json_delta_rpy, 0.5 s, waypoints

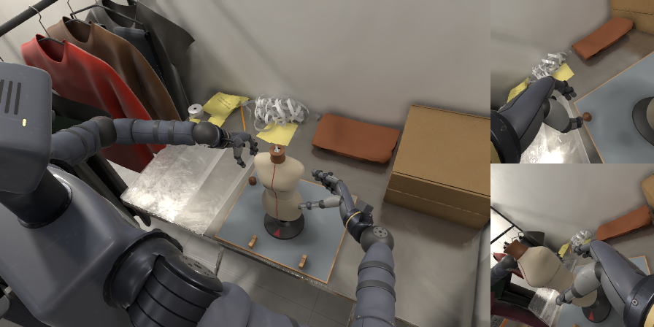R 511 -184 245, -20 96 -18, 98 20 0, 96, tips 15 -13 123, 21 104 125, 4 107 125, -13 107 121, -28 105 102. L 572 88 151, 0 -20 -98, -100 -6 1, 46, tips 15 -17 124, 23 -77 126, 7 -78 125, -10 -40 66, -21 -39 59. Base. Camera 44 -444 1005, 45 47 -76, 59 -79 -14

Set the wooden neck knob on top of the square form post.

{"right": {"position": {"x": -0.2, "y": 2.7, "z": -0.7}, "rotation": {"roll": 0.2, "pitch": -0.1, "yaw": -0.2}, "thumb": {"thumb_x": 0.0, "thumb_y": -0.6, "thumb_z": -0.2}, "index": {"index_x": 0.1, "index_y": 1.9, "index_z": -0.2}, "middle": {"middle_x": 0.0, "middle_y": -0.2, "middle_z": 0.0}, "ring": {"ring_x": 0.0, "ring_y": 0.3, "ring_z": 0.1}, "little": {"little_x": 0.0, "little_y": -0.1, "little_z": 0.1}}, "left": {"position": {"x": 0.3, "y": 1.4, "z": -69.7}, "rotation": {"roll": 11.4, "pitch": 0.1, "yaw": 11.9}, "thumb": {"thumb_x": 0.0, "thumb_y": -0.1, "thumb_z": 0.5}, "index": {"index_x": 0.0, "index_y": 0.5, "index_z": -0.5}, "middle": {"middle_x": 0.0, "middle_y": 0.2, "middle_z": -0.4}, "ring": {"ring_x": -0.1, "ring_y": 0.1, "ring_z": -0.4}, "little": {"little_x": -0.4, "little_y": -0.1, "little_z": -0.9}}, "base": {"forward": -0.1, "left": 0.0, "turn_left": 0.0}}
